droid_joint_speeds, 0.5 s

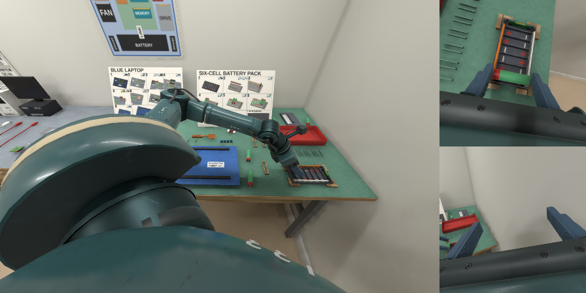R joints 30 126 -13 139 23 -12 -92, 431 -263 435, 93 35 -11, 37 -89 28, 110. L joints 73 59 -90 108 -116 39 20, 530 183 61, 52 -41 -75, -61 -79 0, 64. Torso joints 355. Base. Head 53 42. Camera 79 67 490, 44 59 -67, 80 -60 0

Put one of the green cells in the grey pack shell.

[0.00, 0.00, 0.00, 0.00, 0.00, 0.00, 0.00, 0.00, -0.05, -0.01, -0.01, -0.05, 0.03, -0.06, -0.05, 0.52, 0.000, 0.000, 0.000, 0.000, 0.00, 0.00]
